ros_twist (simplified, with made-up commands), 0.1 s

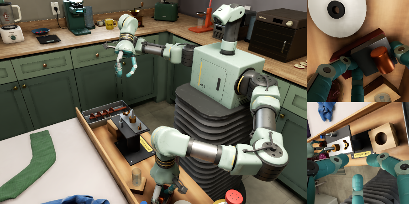R 450 -212 281, 41 50 -76, -62 -46 -64, 32, tips 0 -24 147, 20 12 146, -21 12 146. L 539 256 43, 0 0 -100, 87 50 0, 30, tips 0 58 146, 5 -4 147, -5 -4 147. Base. Camera 841 647 725, -46 -71 -54, -84 54 1

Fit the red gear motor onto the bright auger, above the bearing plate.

right_twist: {linear: {x: 0.003, y: 0.002, z: -0.001}, angular: {x: 0.00, y: 0.00, z: 0.00}}
right_gripper: {position: 0.032}
right_thumb: {thumb_x: 0.000, thumb_y: 0.000, thumb_z: 0.000}
right_index: {index_x: 0.000, index_y: 0.000, index_z: 0.000}
right_middle: {middle_x: 0.000, middle_y: 0.000, middle_z: 0.000}
left_twist: {linear: {x: 0.001, y: 0.002, z: 0.080}, angular: {x: 0.00, y: 0.00, z: 0.00}}
left_gripper: {position: 0.044}
left_thumb: {thumb_x: 0.000, thumb_y: 0.000, thumb_z: 0.000}
left_index: {index_x: 0.000, index_y: 0.000, index_z: 0.000}
left_middle: {middle_x: 0.000, middle_y: 0.000, middle_z: 0.000}
cmd_vel: {linear: {x: 0.000, y: 0.000}, angular: {z: 0.00}}
